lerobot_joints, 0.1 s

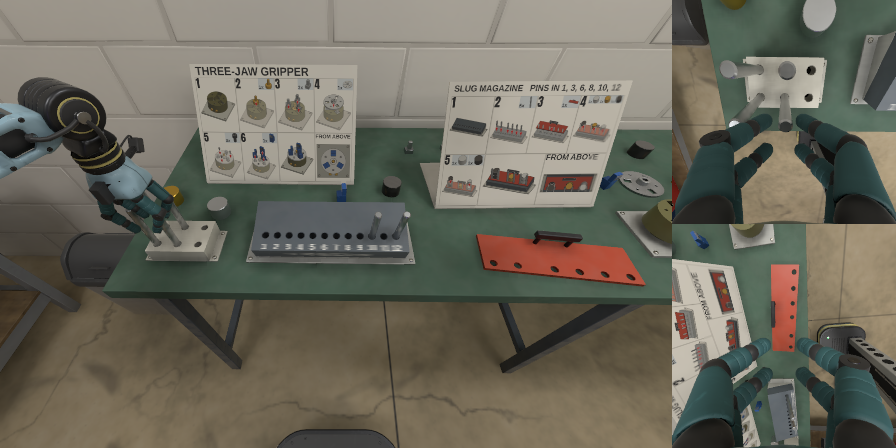R joints 139 68 -116 72 -81 110 7, 459 -502 347, 9 -1 -100, -99 10 -9, 26, tips 19 -21 131, 19 21 131, -19 21 131, -19 -21 131. L joints 94 67 -92 96 -88 92 -61, 484 353 146, 0 0 -100, -1 -100 0, 23, tips 19 20 131, 19 -20 131, -19 -20 131, -19 20 131. Torso joints 739. Base. Head 0 50. Camera 131 -1 555, 64 0 -77, 0 -100 0
{"right_j1.pos": 139.1, "right_j2.pos": 68.0, "right_j3.pos": -115.6, "right_j4.pos": 71.8, "right_j5.pos": -80.8, "right_j6.pos": 109.9, "right_j7.pos": 7.4, "right_grip.pos": 23, "right_thumb_x.pos": 18.6, "right_thumb_y.pos": -21.2, "right_thumb_z.pos": 131.1, "right_index_x.pos": 18.6, "right_index_y.pos": 20.9, "right_index_z.pos": 130.9, "right_middle_x.pos": -18.6, "right_middle_y.pos": 20.9, "right_middle_z.pos": 130.9, "right_ring_x.pos": -18.6, "right_ring_y.pos": -20.9, "right_ring_z.pos": 130.9, "left_j1.pos": 94.0, "left_j2.pos": 67.2, "left_j3.pos": -91.6, "left_j4.pos": 96.4, "left_j5.pos": -88.3, "left_j6.pos": 91.7, "left_j7.pos": -61.5, "left_grip.pos": 21, "left_thumb_x.pos": 18.7, "left_thumb_y.pos": 19.7, "left_thumb_z.pos": 130.8, "left_index_x.pos": 18.6, "left_index_y.pos": -19.9, "left_index_z.pos": 131.0, "left_middle_x.pos": -18.6, "left_middle_y.pos": -20.0, "left_middle_z.pos": 131.1, "left_ring_x.pos": -18.6, "left_ring_y.pos": 19.9, "left_ring_z.pos": 130.8, "t1.pos": 739.4, "forward.pos": 0.0, "left.pos": 0.0, "turn_left.pos": 0.0, "pan.pos": 0.0, "tilt.pos": 49.9}

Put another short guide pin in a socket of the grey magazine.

{"right_j1.pos": 139.1, "right_j2.pos": 68.0, "right_j3.pos": -115.6, "right_j4.pos": 71.8, "right_j5.pos": -80.8, "right_j6.pos": 109.9, "right_j7.pos": 7.4, "right_grip.pos": 24, "right_thumb_x.pos": 18.6, "right_thumb_y.pos": -21.5, "right_thumb_z.pos": 131.3, "right_index_x.pos": 18.6, "right_index_y.pos": 21.3, "right_index_z.pos": 131.0, "right_middle_x.pos": -18.6, "right_middle_y.pos": 21.3, "right_middle_z.pos": 131.0, "right_ring_x.pos": -18.6, "right_ring_y.pos": -21.3, "right_ring_z.pos": 131.0, "left_j1.pos": 93.6, "left_j2.pos": 67.2, "left_j3.pos": -92.1, "left_j4.pos": 96.6, "left_j5.pos": -88.6, "left_j6.pos": 90.8, "left_j7.pos": -61.3, "left_grip.pos": 21, "left_thumb_x.pos": 18.7, "left_thumb_y.pos": 19.7, "left_thumb_z.pos": 130.8, "left_index_x.pos": 18.6, "left_index_y.pos": -19.9, "left_index_z.pos": 131.0, "left_middle_x.pos": -18.6, "left_middle_y.pos": -19.2, "left_middle_z.pos": 131.0, "left_ring_x.pos": -18.6, "left_ring_y.pos": 19.6, "left_ring_z.pos": 130.8, "t1.pos": 739.5, "forward.pos": -0.1, "left.pos": -0.1, "turn_left.pos": 0.0, "pan.pos": -0.1, "tilt.pos": 49.9}
